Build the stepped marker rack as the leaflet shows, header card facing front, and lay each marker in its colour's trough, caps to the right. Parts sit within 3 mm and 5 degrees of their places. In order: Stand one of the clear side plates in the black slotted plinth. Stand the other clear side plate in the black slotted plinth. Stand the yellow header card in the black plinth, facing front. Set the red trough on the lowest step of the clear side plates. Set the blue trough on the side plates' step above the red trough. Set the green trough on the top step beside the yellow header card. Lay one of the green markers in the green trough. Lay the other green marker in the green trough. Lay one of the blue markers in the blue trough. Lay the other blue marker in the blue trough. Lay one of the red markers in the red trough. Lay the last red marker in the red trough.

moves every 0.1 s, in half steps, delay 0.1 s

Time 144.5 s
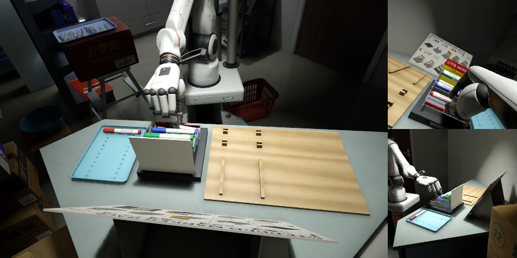C543 R476627395507588453479456413002t521550677i523583678m510563592r486560581l469558574e509534536

Rt500499500i500501500
hold
hold
R500498500t500499500
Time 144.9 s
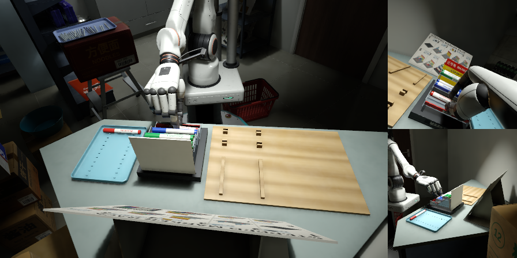C543 R476627395507588453479456413003t521550676i523584678m510563592r486560581l469558574e509534536

R500496500
hold
Rt500499500m500498505r500497504l501498503
Rm500497506r500497505l501497504
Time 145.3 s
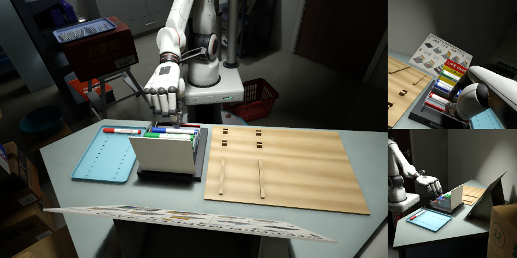C543 R476627395507588453479456413004t521549676i523584678m510563592r486560582l469558574e509534536

Ri499501500m499499510r500496506l501498508
Rm499501508r500497505
Rr500500503l500500505
R498494502m500500503r500500503
